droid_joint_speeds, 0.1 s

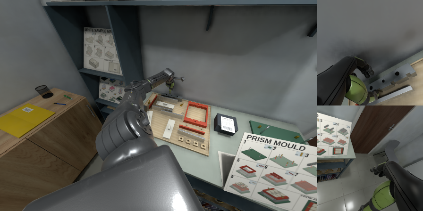R joints 128 92 -82 125 -85 97 -147, 331 -378 1211, 0 0 -100, 100 1 0, 96, tips 15 -12 123, 21 106 124, 4 106 125, -13 107 122, -28 104 102. L joints 33 68 -23 55 50 -56 31, 457 719 904, -2 0 -100, -65 -76 2, 37, tips 15 -21 124, 23 -73 125, 7 -73 125, -10 -40 66, -22 -39 59. Torso joints 457. Base. Head 66 43. Camera 55 77 1431, 30 67 -68, 91 -41 0

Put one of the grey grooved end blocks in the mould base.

[0.00, -0.01, 0.00, 0.00, 0.00, 0.00, 0.01, 0.00, 0.000, 0.000, 0.000, 0.000, 0.000, 0.000, 0.000, 0.000, 0.000, 0.000, 0.000, 0.000, 0.000, 0.000, 0.000, 0.11, -0.22, -0.04, -0.35, -0.02, 0.21, -0.28, 0.61, 0.000, 0.000, 0.000, 0.000, 0.000, 0.000, 0.000, 0.000, 0.000, 0.000, 0.000, 0.000, 0.000, 0.000, 0.000, 0.000, 0.000, 0.000, 0.00, 0.00, 0.00]
